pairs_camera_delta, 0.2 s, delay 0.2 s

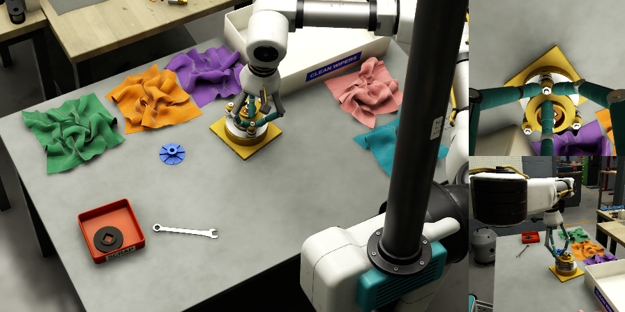R 41 -80 1728, -7 49 87, -90 -40 15, 15, tips 0 -14 200, 12 7 200, -12 7 199. Base. Camera 1468, 6 -57 -82

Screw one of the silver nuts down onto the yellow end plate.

position x=-1 y=+4 z=+6 rotation rx=+0.1 ry=-1.6 rz=-2.5 grip=-2 thumb thumb_x=+0 thumb_y=+2 thumb_z=+0 index index_x=-2 index_y=+0 index_z=+0 middle middle_x=+1 middle_y=-1 middle_z=+0 | base forward=+0 left=+0 turn_left=+0.0
